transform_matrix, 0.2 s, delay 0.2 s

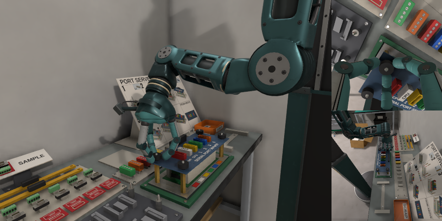R 253 -216 90, 0 -1 -100, -84 -55 0, 27, tips 0 -23 152, 18 11 152, -18 11 152. Base. Camera 415 270 320, -35 -91 -22, -93 37 -3
matrix: 0.547 -0.837 0.001 0.253 -0.837 -0.547 -0.009 -0.216 0.008 0.004 -1.000 0.090; gripper: 0.027; thumb: 0.000 -0.023 0.152; index: 0.018 0.011 0.152; middle: -0.018 0.011 0.152
base: 0.000 0.000 0.000

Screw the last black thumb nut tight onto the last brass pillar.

matrix: 0.262 -0.965 -0.001 0.254 -0.965 -0.262 0.000 -0.216 0.000 0.001 -1.000 0.090; gripper: 0.006; thumb: 0.000 -0.011 0.148; index: 0.004 0.002 0.145; middle: -0.003 0.002 0.145
